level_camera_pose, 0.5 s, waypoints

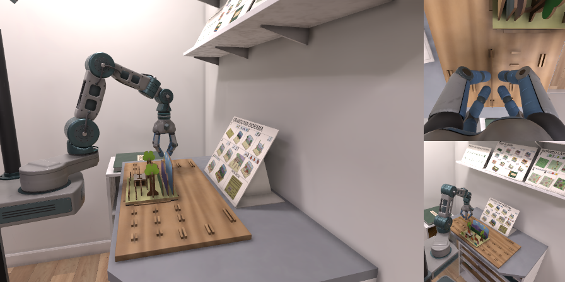R -219 310 1211, 0 100 -1, -88 0 48, 27, tips 0 -23 157, 24 0 157, 0 23 158, -24 0 157. Base. Camera 410, 0 20 98, 100 -1 0
R445578553500600499412500548027t500500500i500500500m500500500r500500500 B500500500

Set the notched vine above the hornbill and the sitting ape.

R445589560500600501413500549027 B501500500
